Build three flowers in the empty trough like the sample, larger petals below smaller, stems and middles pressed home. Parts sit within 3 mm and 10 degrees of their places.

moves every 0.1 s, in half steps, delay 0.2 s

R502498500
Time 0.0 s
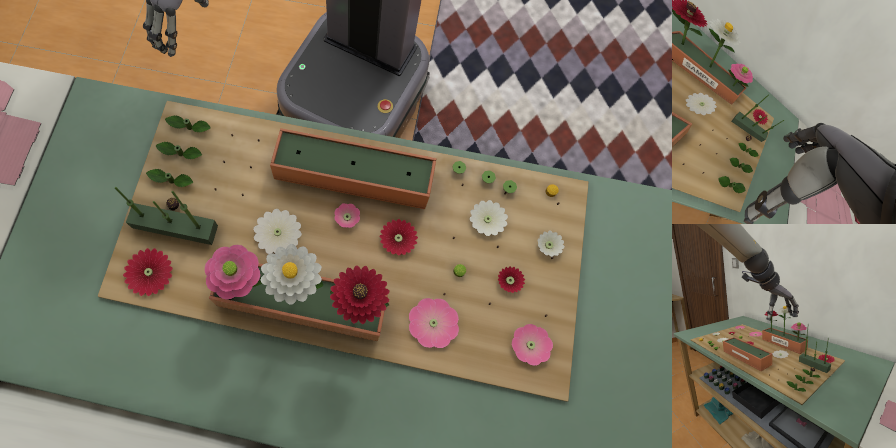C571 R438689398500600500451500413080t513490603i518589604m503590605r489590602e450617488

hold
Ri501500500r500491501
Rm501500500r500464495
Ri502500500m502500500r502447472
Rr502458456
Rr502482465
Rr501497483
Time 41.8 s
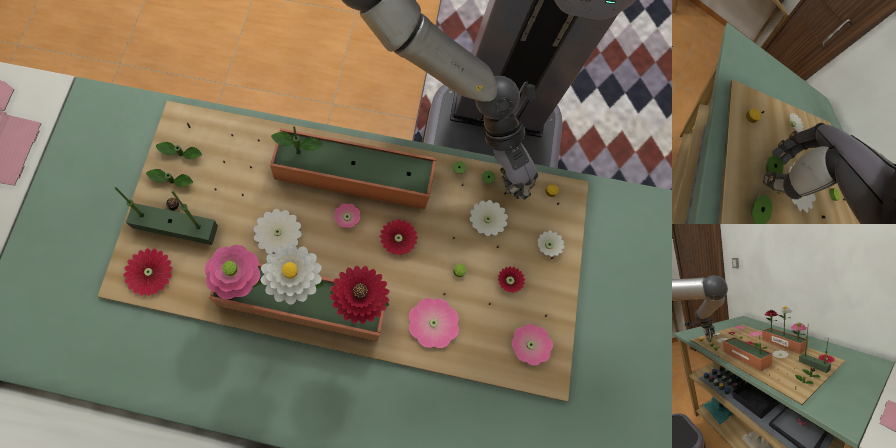C571 R577755360500600500554500416020t512523605i520555606m505556605r492535551e508669409

R418456515
R405456517502500502500
R395454519e544372525
R383450518
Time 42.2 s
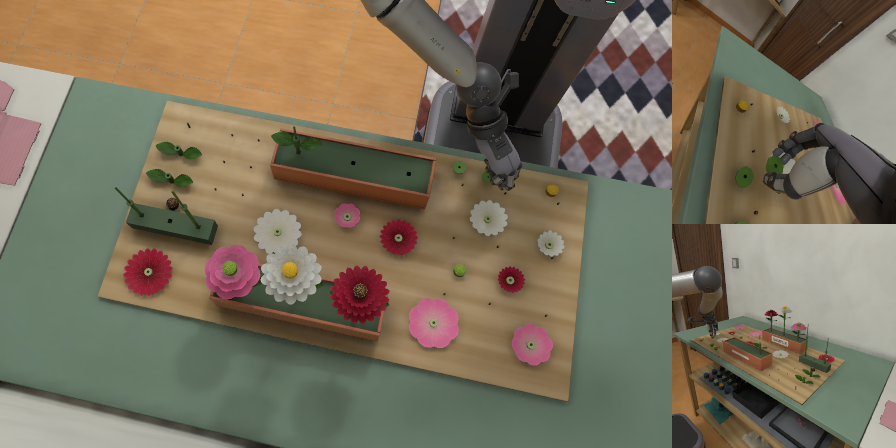C571 R566747361500600500554500416020t512523605i520555606m505556605r492535551e504660421

R373446517500502502500
R367440515
R367438515
R372440519e590436446
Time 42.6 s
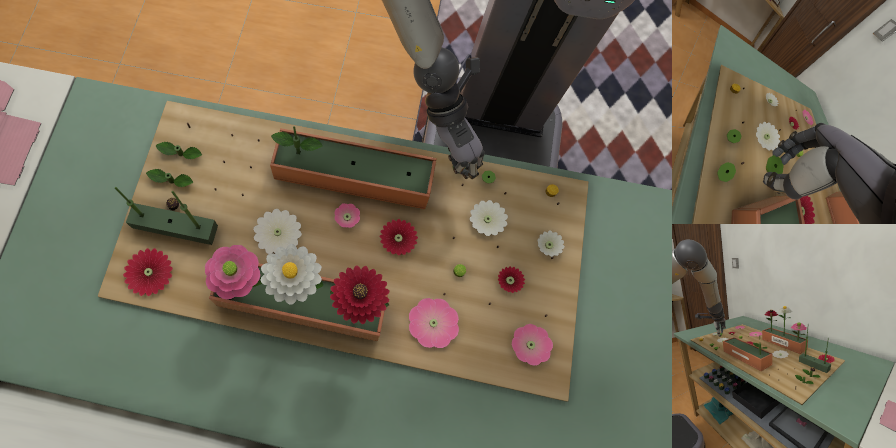C571 R548739363501600500555500416020t512523605i520555606m505556605r492535551e511639429

R376444521e555472456
R375446523e527492462
R376446521e511506463
R378446522e503514454
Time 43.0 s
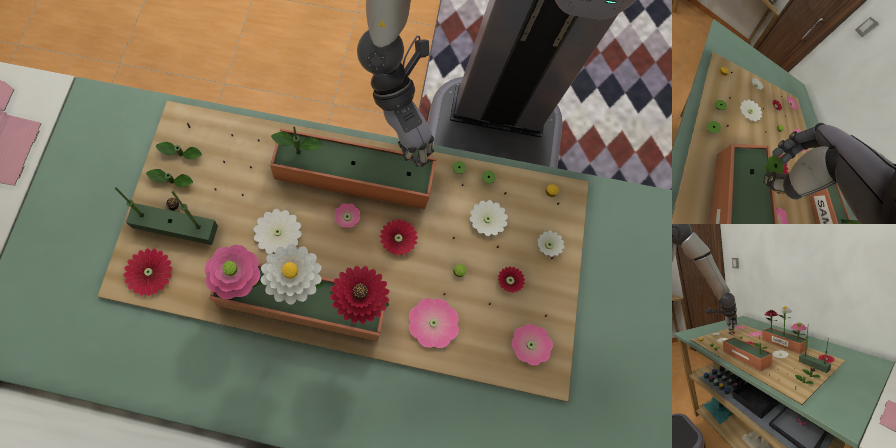C571 R525729365500600499554499416020t512523605i520555606m505556605r492535551e528623426

R378446520e496524446
R380446520e485532450
R384448519e471540460
R397454517e463544471
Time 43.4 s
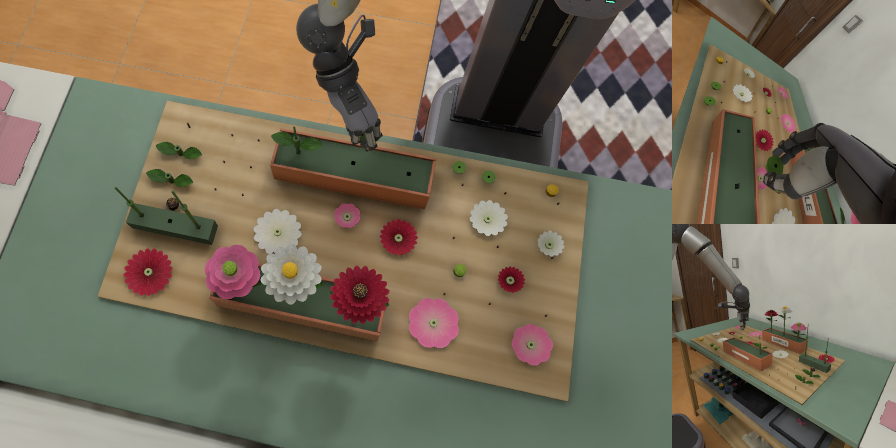C571 R503719368500600500554500416020t512523605i520555606m505556605r492535551e530622423

R411462518
R430478517
R448492517
R470504510
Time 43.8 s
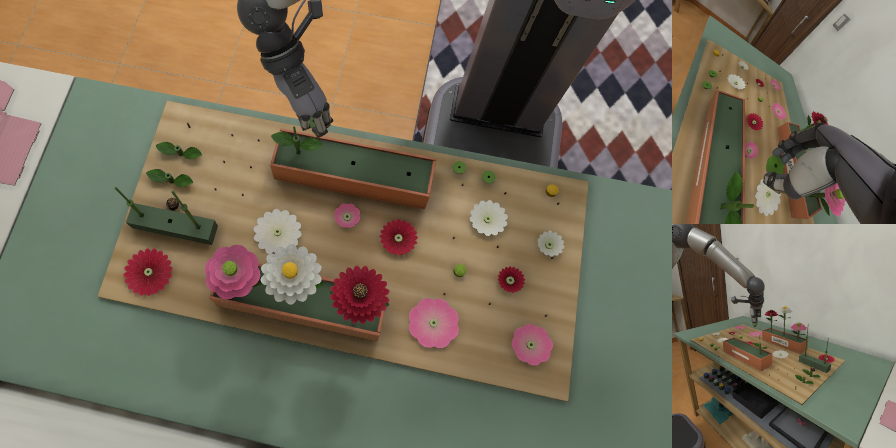C571 R484711370500600500554500416020t512523605i520555606m505556605r492535551e525626422

R487508504
R498508500
hold
hold
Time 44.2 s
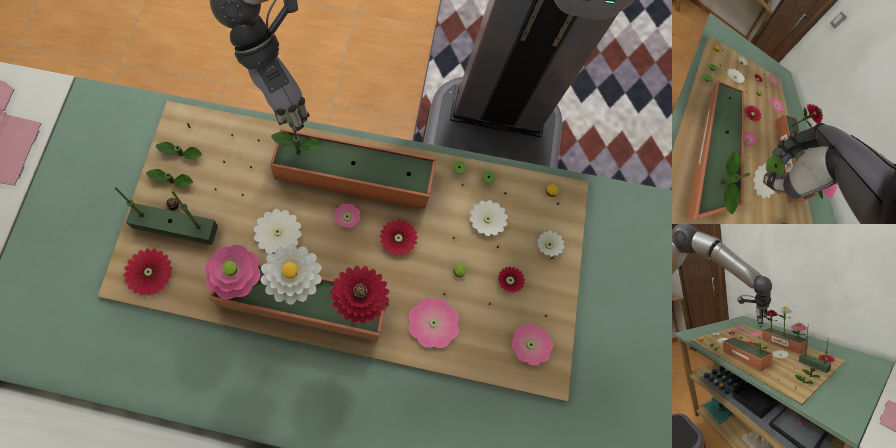C571 R477711371500600500554500416020t512523605i520555606m505556605r492535551e522630421

R504502503
hold
hold
hold
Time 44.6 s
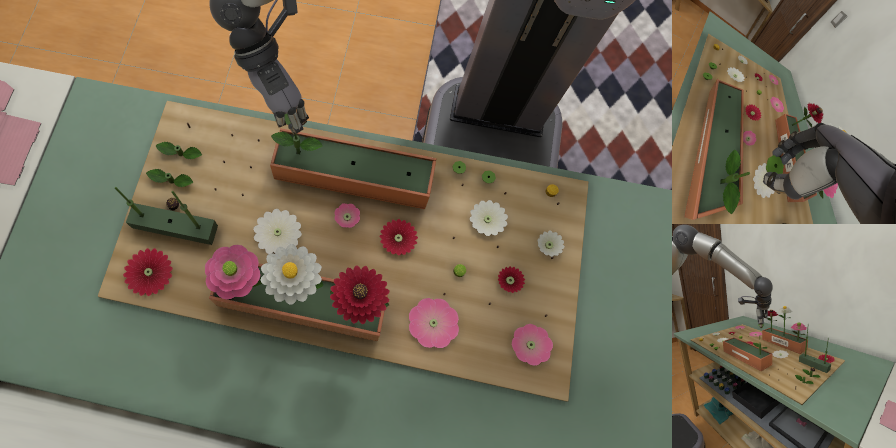C571 R477711371500600500554500416020t512523605i520555606m505556605r492535551e521631421

R506500503
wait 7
R504496503
hold
hold
hold
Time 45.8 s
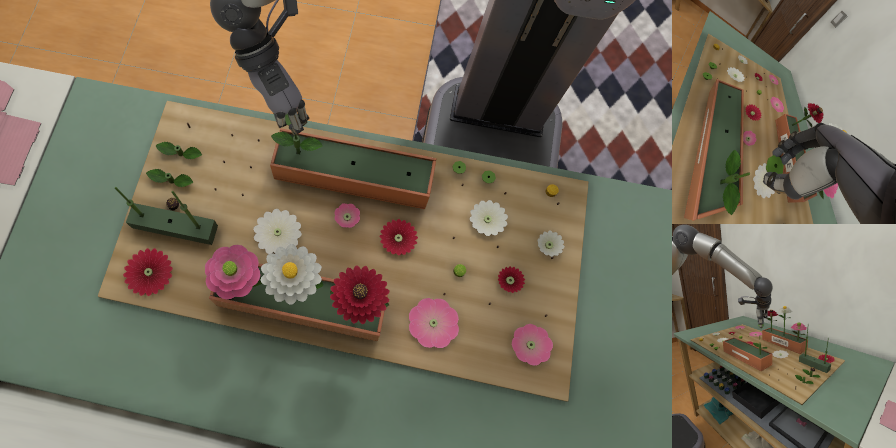C571 R477712371500600500554500416020t512523605i520555606m505556605r492535551e521631421

hold
R506510511
R507522518
R506532520
R505536515
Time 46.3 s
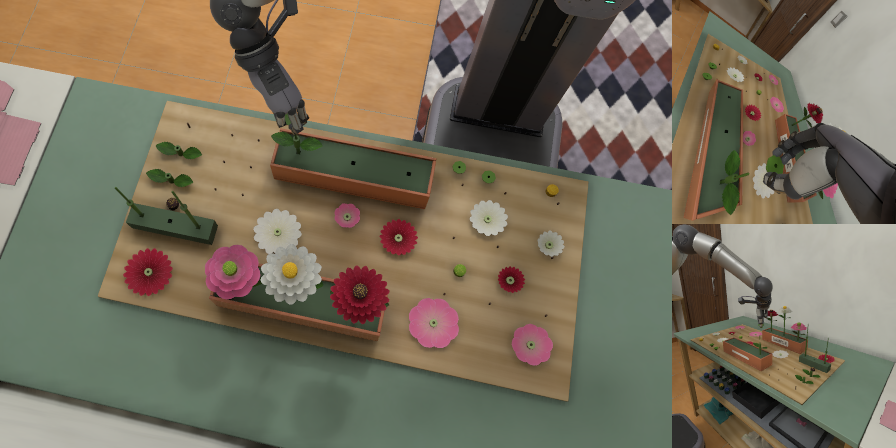C571 R477712371500600500554500416020t512523605i520555606m505556605r492535551e522631421

R504532509
R505528505
R505520505e485528481
R505518505
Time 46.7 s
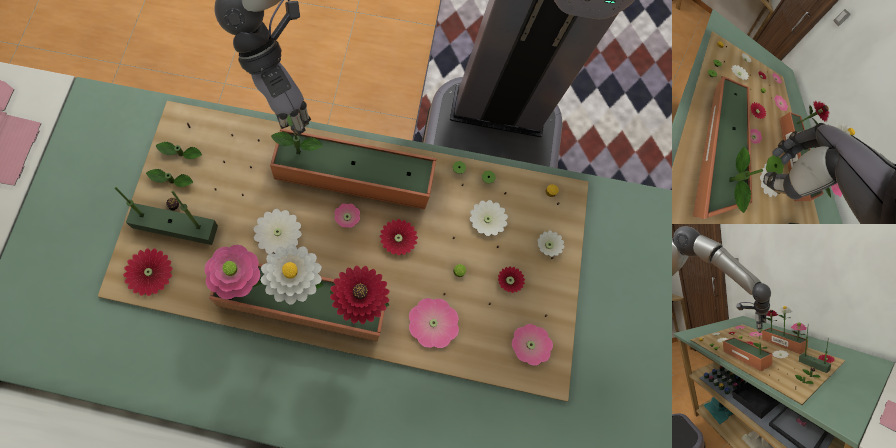C571 R477717373500600500554500416020t512523605i520555606m505556605r492535551e520632421

R503516505
R504520503
R504526503
R504532503
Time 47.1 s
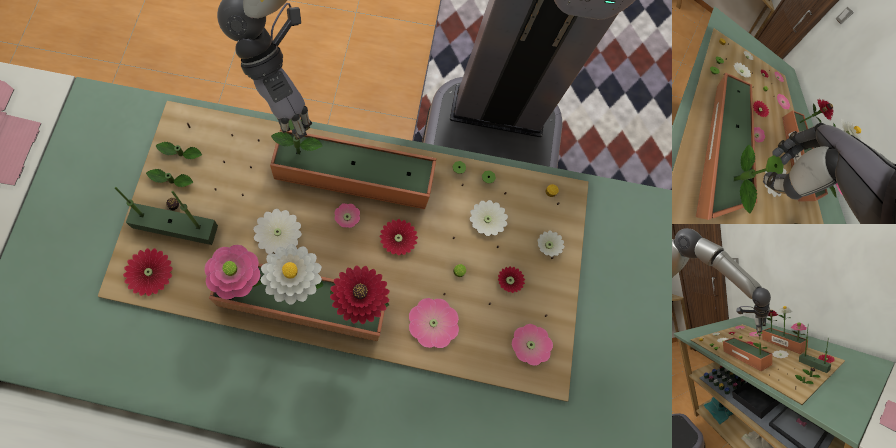C571 R477721373500600500554500416020t512523605i520555606m505556605r492535551e518634421

R503538505
R503540505
R505532505
R504520503
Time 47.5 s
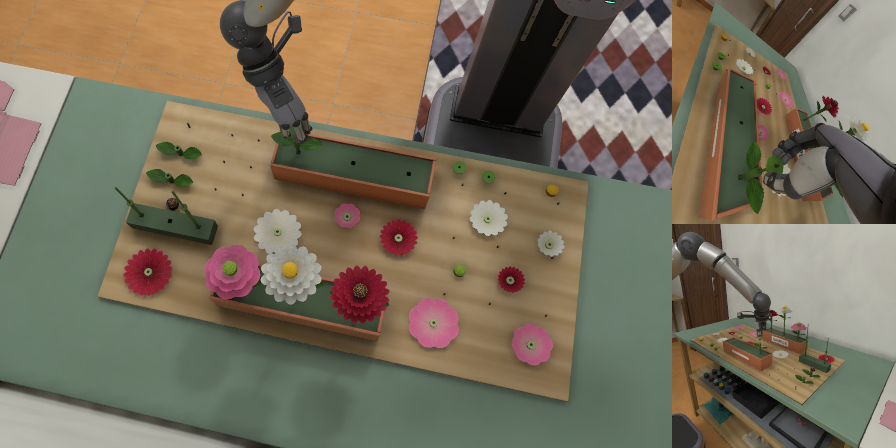C571 R477726373500600500554500416020t512523605i520555606m505556605r492535551e517636420

R504510503
hold
hold
hold
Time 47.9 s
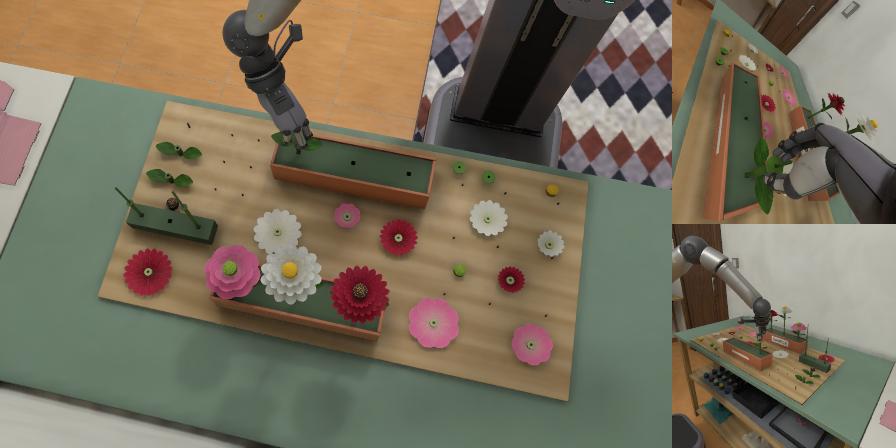C571 R477730373500600500554500416020t512523605i520555606m505556605r492535551e515639420

Rm500498500
Rt500499501i500506500m500502500r500500501
Rt498481502i501523499m500517501r500499513
Rt499463496i500544491m500533497r498517538
